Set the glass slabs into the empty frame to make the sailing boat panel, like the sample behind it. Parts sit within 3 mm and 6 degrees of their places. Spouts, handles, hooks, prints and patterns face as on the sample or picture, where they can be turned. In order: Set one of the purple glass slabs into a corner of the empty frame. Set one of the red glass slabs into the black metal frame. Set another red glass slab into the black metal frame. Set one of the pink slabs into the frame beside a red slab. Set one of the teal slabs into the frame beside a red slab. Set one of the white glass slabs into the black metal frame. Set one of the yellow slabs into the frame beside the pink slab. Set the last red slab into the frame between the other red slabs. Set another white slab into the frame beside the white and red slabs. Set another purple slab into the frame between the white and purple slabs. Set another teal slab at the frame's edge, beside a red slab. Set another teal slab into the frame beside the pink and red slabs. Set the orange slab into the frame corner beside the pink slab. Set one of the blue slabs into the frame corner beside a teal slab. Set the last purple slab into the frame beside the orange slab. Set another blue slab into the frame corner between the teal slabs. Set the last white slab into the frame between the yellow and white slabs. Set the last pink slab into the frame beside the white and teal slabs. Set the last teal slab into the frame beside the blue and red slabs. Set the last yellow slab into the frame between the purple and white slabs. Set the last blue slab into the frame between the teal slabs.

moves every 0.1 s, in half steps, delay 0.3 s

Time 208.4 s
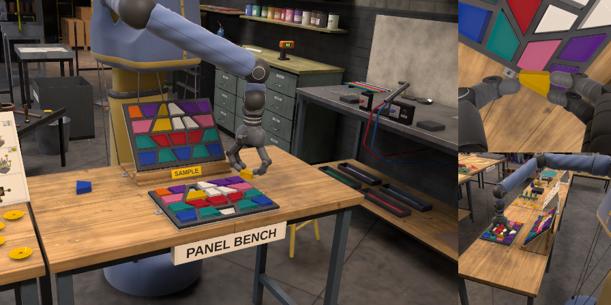C520 R523650632499600501427498568039t500469659i515530660m485529661e426518633

R453498489500602500500e442530489
R451496488500604500500
R453496489500602500500
R452498491500602500500
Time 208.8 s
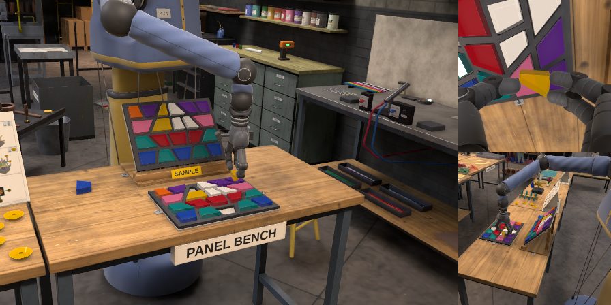C520 R512650629501600502504498600039t500469659i515530660m485529661e412524630

R454498490500600500500e448524496
R454498490502598501500e451520497
R453496489500598500500e453520498
R454498492500598500500e451522499
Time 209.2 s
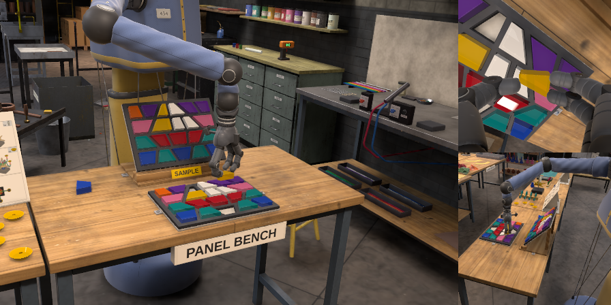C520 R503650626502600501565498576039t500469659i515530660m485529661e399530628

R454496490500600500500e452520500
R454496490500600500500e456522501
R454498492500598500500e454520502
R454500490500598500500e455518503
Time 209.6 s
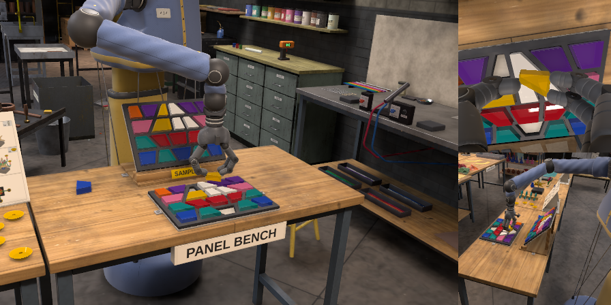C520 R493650623502600500599498513039t500469659i515530660m485529661e388534628

R456504491500598500500e462510502
R463508491500592500500e477484497
R470512494500580500500e486480496
R480510496500556500500
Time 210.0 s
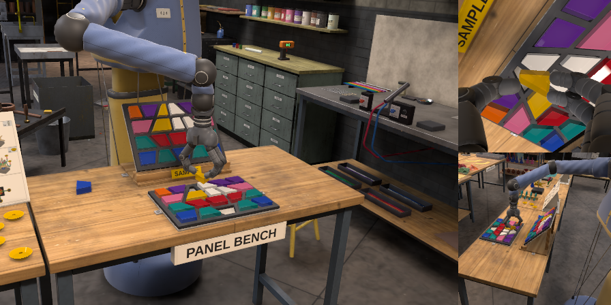C520 R483651621502600499582498443039t500469659i515530660m485529661e378536628

R488510502500530500500
hold
hold
hold
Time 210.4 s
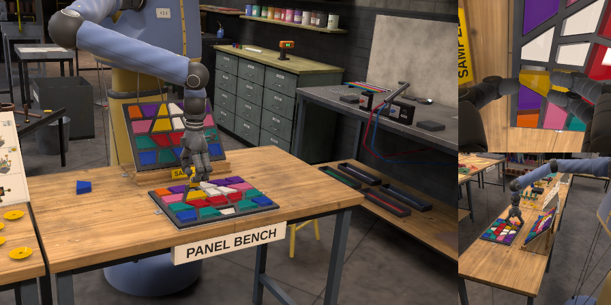C520 R478654620501600499550498413039t500469659i515530660m485529661e375535628

R501496503
R501496503500502500500
R501498503
R500504504
R500510504498498499500
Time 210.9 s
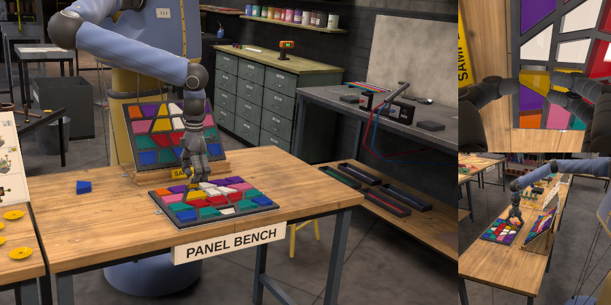C520 R478654620501600499549498413039t500469659i515530660m485529661e375535628

R500514504
R500516504
R500516504
R500514504
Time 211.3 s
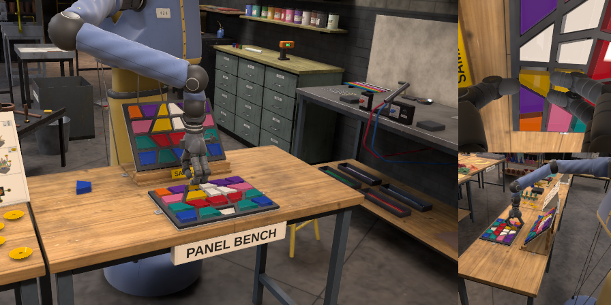C520 R479656620501600498550498413039t500469659i515530660m485529661e376536628

R500510504
R501506503
hold
hold
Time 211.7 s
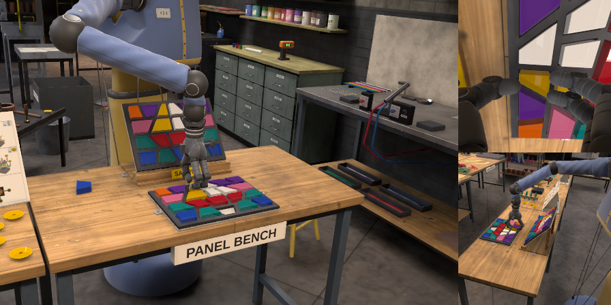C520 R479660620501600498550498413039t500468660i515530660m485529661e376538629

hold
R499498502t500507497i500494498m500494498
R499500502t500502499i500498499m500498499
Rt500499500i500501500m500501500
R500498504t500497500i500503500m500503500
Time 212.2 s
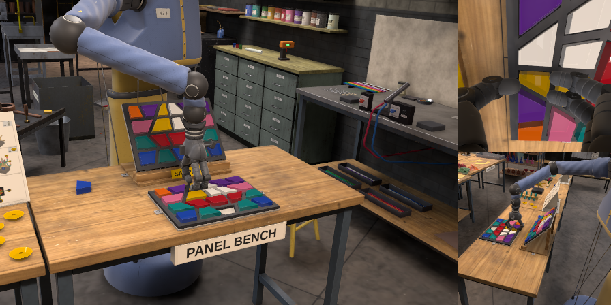C520 R479661620501600498550498413039t500468660i515530660m485529661e376538629

R500490504t500496500i500504500m500504500
R498478504499498502500
R487464501500492500500
R471460501500484500500e469472496
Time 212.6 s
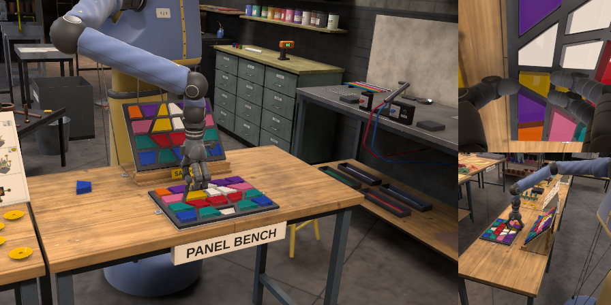C520 R479661620501600498550498413043t500466659i515532660m485531661e376538629

R440462499500472500500
R413466496500462500500t500501500
R388480493502454501500
R378490493501452503500
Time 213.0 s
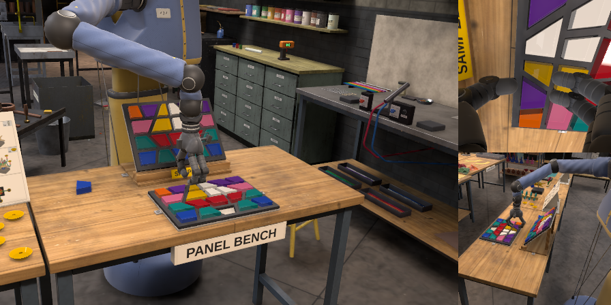C520 R472653620502600498560497420047t500464659i515534660m485533661e369533628

R373496493499452502500
R375498494500452500500e392478527
R371498492502450501500e392472531
R373496493502452501500
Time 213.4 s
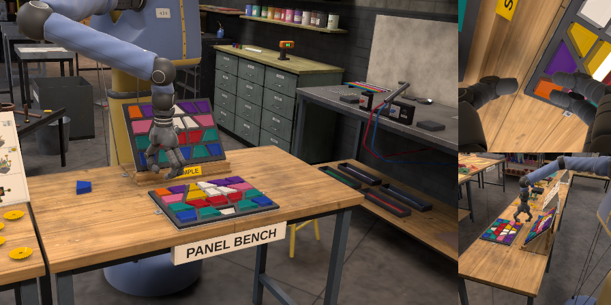C520 R447651618502600498584497446046t500465659i515534660m485533661e345528632

R370496494499452502500
R371498492499450502500
R373502493501450503500
R377508494502452501500
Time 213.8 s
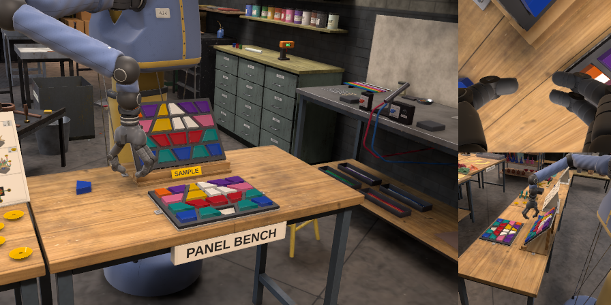C520 R416651616502600499599498484046t500465659i515534660m485533661e321523640

R394516495500456500500
R414518494499460502500
R447516497499474502500
R473512502500486500500
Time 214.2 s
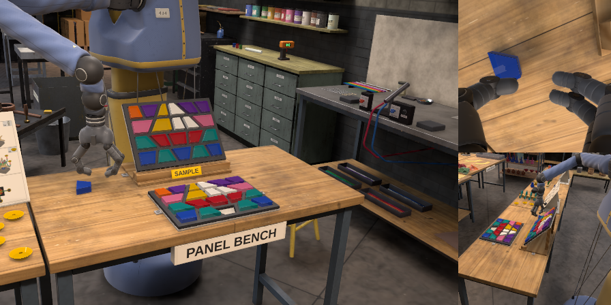C520 R391654614502600500598498519046t500465659i515534660m485533661e302519651

R490506502500494500500
hold
hold
hold
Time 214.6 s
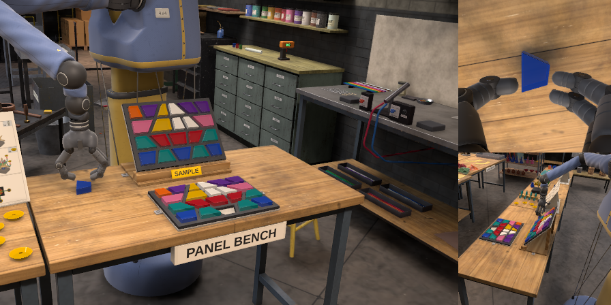C520 R386657614502600501596498529046t500465659i515534660m485533661e298518654

hold
hold
R503496503
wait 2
R501496503
hold
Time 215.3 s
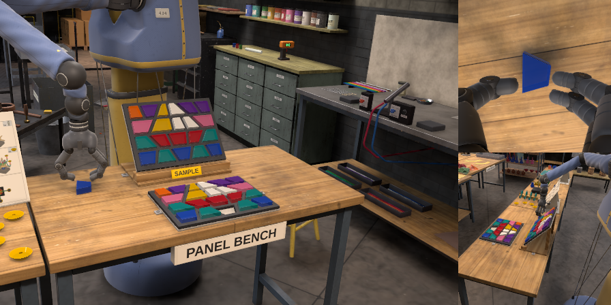C520 R386657614502600501596498528046t500465659i515534660m485533661e298518654

hold
R501504507
R502512510
R501518507
R500520504
R500516504
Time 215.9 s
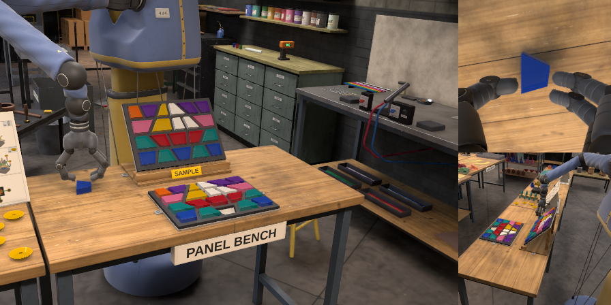C520 R386658615502600501596498528046t500465659i515534660m485533661e299519653

R500510504
hold
hold
hold
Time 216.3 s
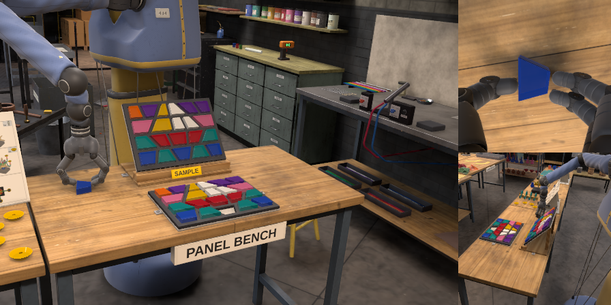C520 R386663615502600501596498528046t500465659i515534660m485533661e300520653

Rt500507500i500491500m500494500
Rt500510500i500490500
Rt500506500i500495500
Rt500501498i500499499m500499499
Rt500503497i500496498m500497498
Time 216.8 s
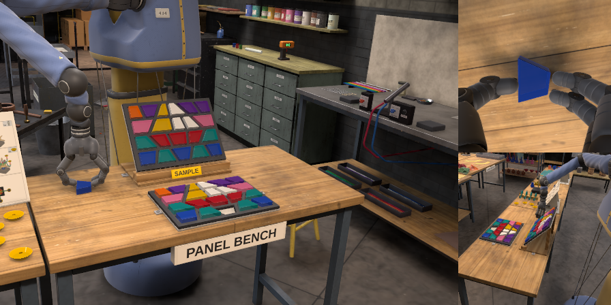C520 R386663615502600501596498528039t500468660i515530661m485530661e300520653

hold
Rt500505498m500497499
hold
hold
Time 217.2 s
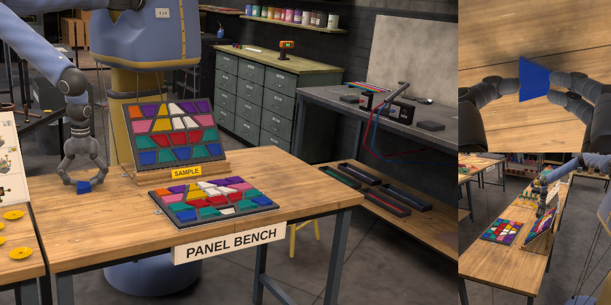C520 R386663615502600501596498528039t500468659i515529660m485530660e300520653

Rt500506497i500495498m500496498
R499492502
R499484502t500507497i500494498m500495498
R506472502
R513458501500504500500t500508497i500493498m500494498
R533452494500514500500e516488487
R561452489500524500500t500510496i500492497m500493498e539496473
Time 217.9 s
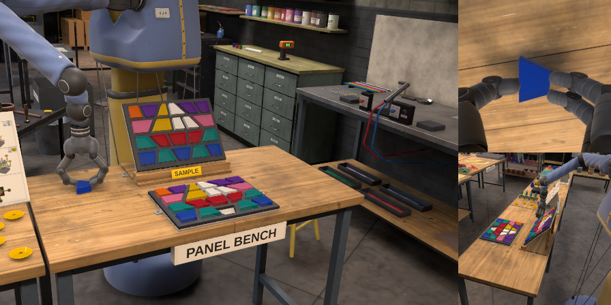C520 R387660615502600501596498528039t500468659i515529660m485530660e299520653

R595460479500532500500
R618474475499536502500
R631486472499538502500t500511495i500491496m500492497
R635492472500540500500e616518444
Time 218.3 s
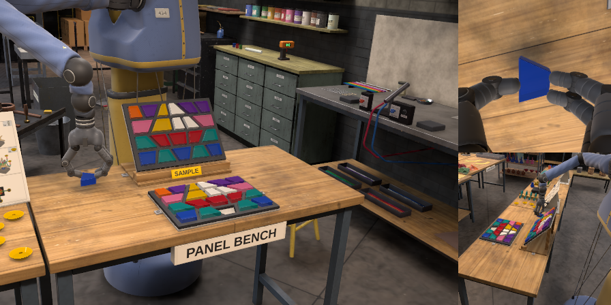C520 R396652613503600500599497516039t500468659i515529661m485529660e306519648

R636494470498540499500
R633494471498538499500
R634496473498540499500
R634496473498540499500
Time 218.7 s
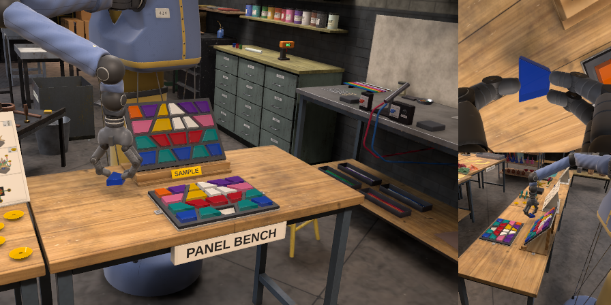C520 R423650606502600500599498487039t500468659i515529660m485529660e331523636

R638496471498540499500e636520474
R635496472498538499500e633516482
R635496472498538499500e636522489
R631496470498540499500e635522498
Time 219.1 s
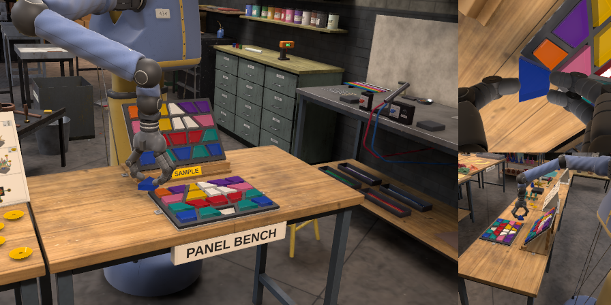C520 R456650598501600500589499455039t500468659i515529660m485529660e358528629

R633496471498540499500e646520504
R633498471496540498500e644520512
R623504475496538498500
R602508478496534498500
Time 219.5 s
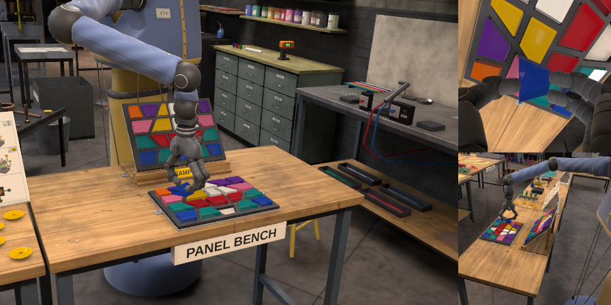C520 R481650591501600500575499433039t500468659i515529660m485529660e388531628

R572510484498526499500
R538510492498516499500
R514506497496508498500
hold
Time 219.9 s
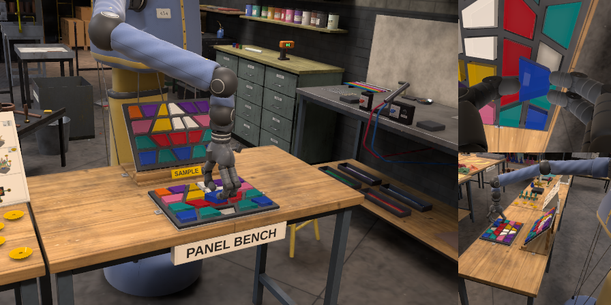C520 R506652585501600499554499416039t500468659i515529660m485529660e413535632

hold
hold
hold
R501500503
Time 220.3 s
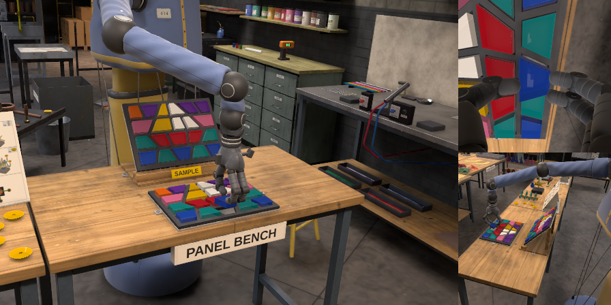C520 R509653584501600498549498413039t500468659i515529660m485529660e415537632

R499502502
R499504502
R499504502
R499506502
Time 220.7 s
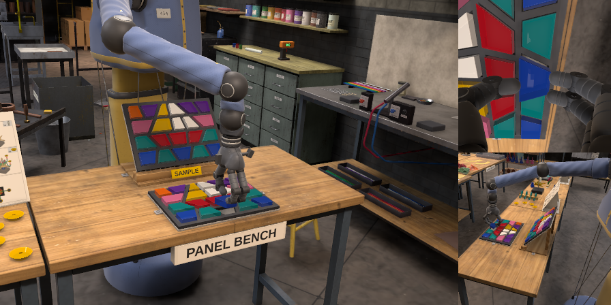C520 R510654584501600498550498413039t500468659i515529660m485529660e415537633

R497508501
R497510501
R499510502
R499508502
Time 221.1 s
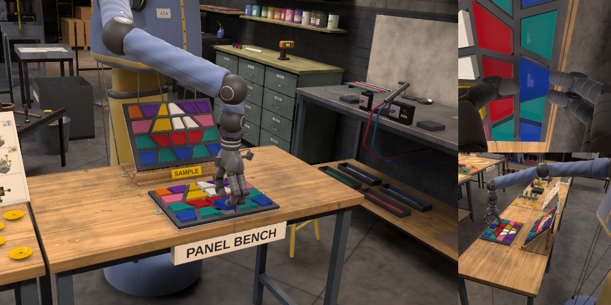C520 R509656584501600498550498413039t500468659i515529660m485529660e416538633

R498508504
R498506504
R499504502
R499500502
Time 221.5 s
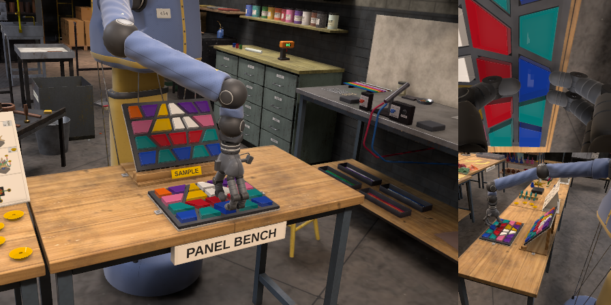C520 R509659583501600498550498413039t500468660i515529660m485529660e416540633

hold
hold
R498500504t500506498i500495499m500496499
Rt500499500i500499500m500499500
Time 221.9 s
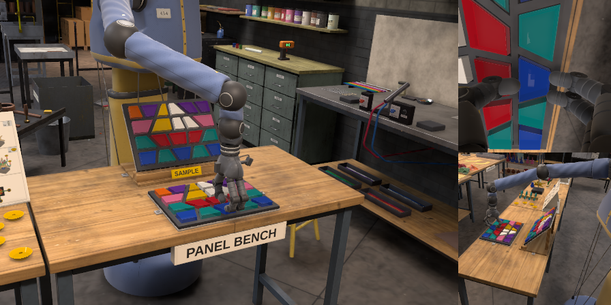C520 R509660583501600498549498413039t500468660i515529660m485529660e417540634

Rt500498500i500502500m500502500
Rt500497500i500503500m500503500
R500488504t500495501i500505500m500505500
R500472504t500495501
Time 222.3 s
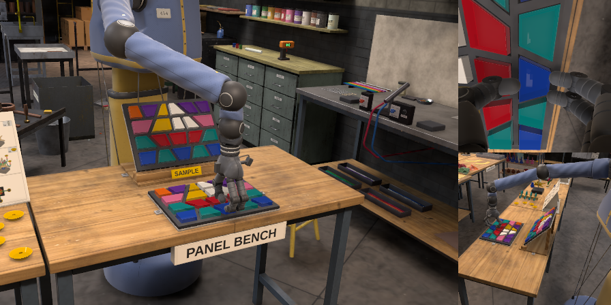C520 R509660583501600499549498413039t500468659i515529661m485529661e417540634

R498450506500500500500t500497500e500472494
R497430507e495462491
R495414513t500501499i500501499e490448487
R491408522e485428485
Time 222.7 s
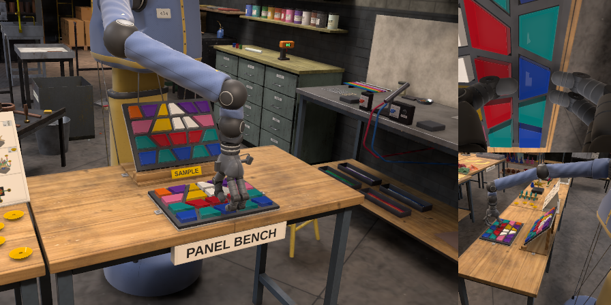C520 R509657583501600498550498413048t500463660i515534661m485534661e415537633

R487404527e480406485
R485406531e488400488
R484412528e490404494
R487424527
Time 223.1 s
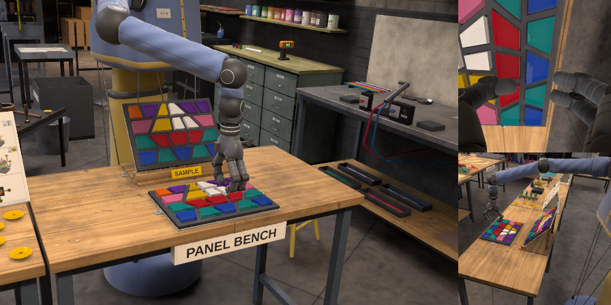C520 R507637587502600498550497413048t500464659i515535660m485534661e409521629

R488444523e494446500
R491464516e497462501
R498478510
R500492506
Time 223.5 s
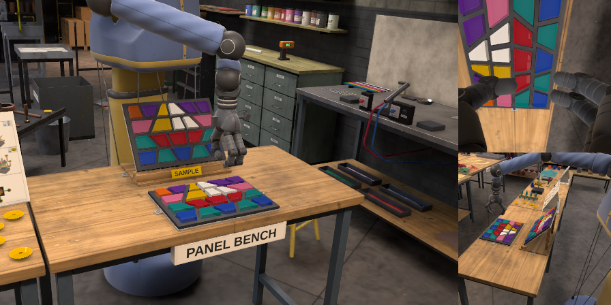C520 R504623592501600498549497413048t500464659i515535660m485534661e404504627

hold
hold
hold
hold
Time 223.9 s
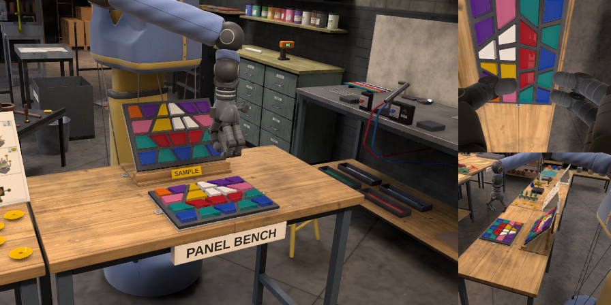C520 R503620593501600499549498413048t500464659i515535660m485534661e404501628

R498496504
hold
R498496504
hold
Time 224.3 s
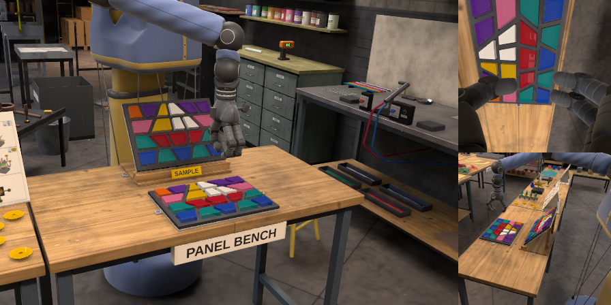C520 R503620593501600499549498413048t500464659i515535660m485534661e404501628

hold
hold
hold
hold
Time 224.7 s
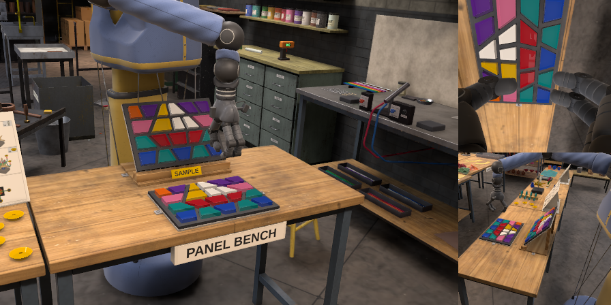C520 R503620593501600499549498413048t500464659i515535660m485534661e404501628

done
